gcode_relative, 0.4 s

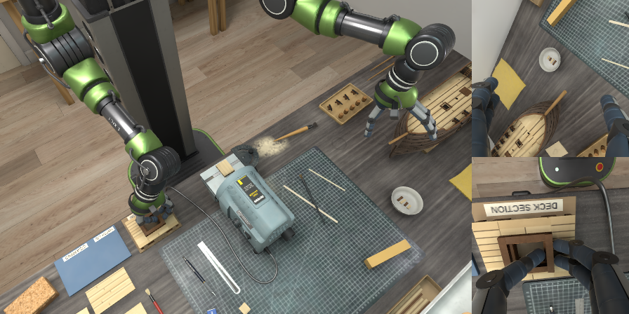R 396 -232 37, 0 7 -100, -3 100 7, 10, tips 0 -16 144, 12 12 145, -12 11 145. L 658 353 253, 45 12 -88, -75 -49 -45, 126, tips 0 75 145, 12 -74 147, -12 -74 147. Base. Camera 809 -265 934, -42 31 -85, 59 81 0

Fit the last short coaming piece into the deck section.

T1 G91 G1 X-0.4 Y0.2 Z11.5 A0.0 B0.0 C0.0 S14.2
T1 M100 (thumb) 0.0 -0.9 2.1
T1 M100 (index) 0.0 2.1 0.8
T1 M100 (middle) 0.0 1.7 0.8
